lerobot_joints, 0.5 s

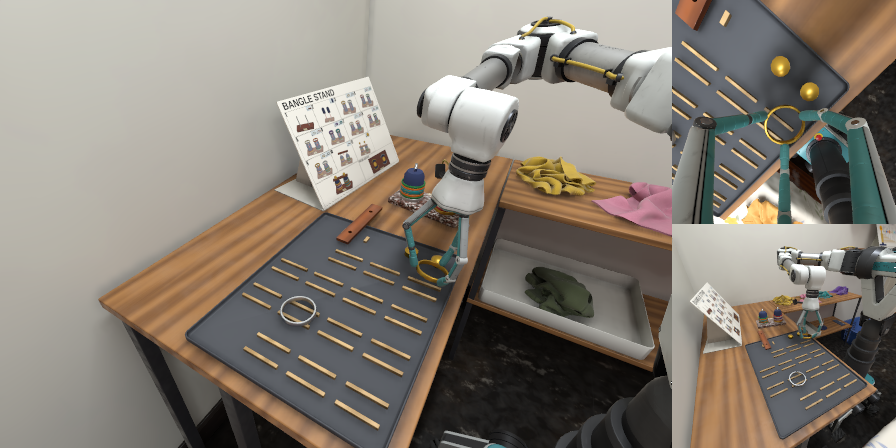R joints 105 55 -104 135 -97 77 70, 359 -133 48, 7 6 -100, -98 -18 -8, 56, tips 0 -35 199, 29 16 199, -30 19 199. Torso joints 251. Camera 270 390 485, 42 -71 -56, -85 -52 1
{"j1.pos": 104.5, "j2.pos": 54.6, "j3.pos": -104.4, "j4.pos": 134.7, "j5.pos": -96.9, "j6.pos": 77.1, "j7.pos": 70.1, "grip.pos": 32, "thumb_x.pos": 0.0, "thumb_y.pos": -35.1, "thumb_z.pos": 198.8, "index_x.pos": 29.4, "index_y.pos": 16.1, "index_z.pos": 199.0, "middle_x.pos": -29.9, "middle_y.pos": 18.6, "middle_z.pos": 198.9, "t1.pos": 250.7}

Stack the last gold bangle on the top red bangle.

{"j1.pos": 111.6, "j2.pos": 74.9, "j3.pos": -102.1, "j4.pos": 130.0, "j5.pos": -87.4, "j6.pos": 86.0, "j7.pos": 44.4, "grip.pos": 24, "thumb_x.pos": 0.0, "thumb_y.pos": -26.8, "thumb_z.pos": 197.3, "index_x.pos": 19.1, "index_y.pos": 12.3, "index_z.pos": 196.9, "middle_x.pos": -17.7, "middle_y.pos": 8.9, "middle_z.pos": 195.9, "t1.pos": 250.9}
